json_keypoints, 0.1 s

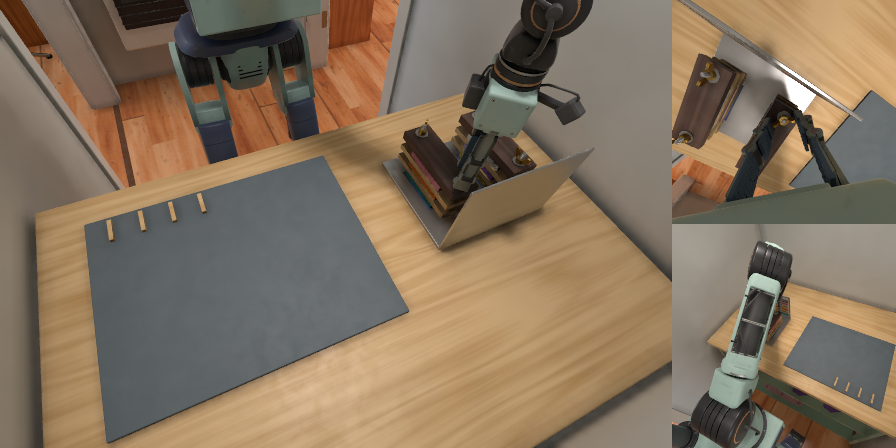R 586 228 136, 1 0 -100, 74 -68 1, 38. Base. Camera 862 -169 605, -47 26 -84, 41 91 5
{"arm": {"points": [585.4, 228.3, 255.9, 564.7, 247.4, 135.7, 607.6, 208.1, 136.2]}, "base": [0.0, 0.0, 0.000]}

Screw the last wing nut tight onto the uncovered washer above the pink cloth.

{"arm": {"points": [585.8, 227.3, 251.8, 571.0, 245.1, 131.8, 601.2, 210.3, 131.8]}, "base": [0.0, -0.2, 0.000]}
